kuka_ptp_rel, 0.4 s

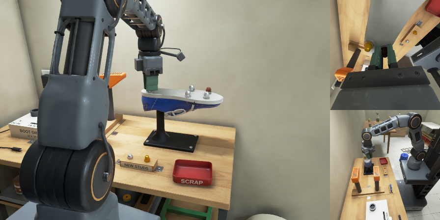R joints -10 21 90 0 69 -123, 525 83 951, -1 0 -100, -73 -68 1, 15. Torso joints 385. Base. Camera -196 -277 1203, 85 36 -39, 39 -92 -1

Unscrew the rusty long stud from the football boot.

PTP_REL {A1 0.03, A2 -0.14, A3 0.18, A4 0.09, A5 -0.29, A6 -22.15}
GRIP(0.0)
